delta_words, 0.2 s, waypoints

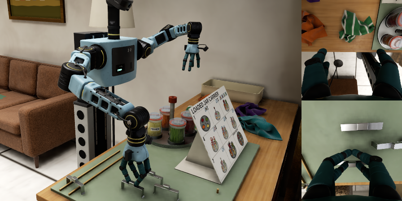R -35 549 822, 0 100 0, 84 0 -54, 0, tips 19 -6 130, 19 7 131, -19 18 131, -19 -16 131. L 245 302 1585, 0 100 0, -52 0 -86, 112, tips 19 66 131, 19 -66 131, -19 -66 131, -19 66 131. Base. Camera 611, 1 31 95, 100 -3 0

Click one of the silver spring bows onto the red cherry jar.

R left 1 up 16t500502499i500497499m500494498r500507498 L right 0 B500500500
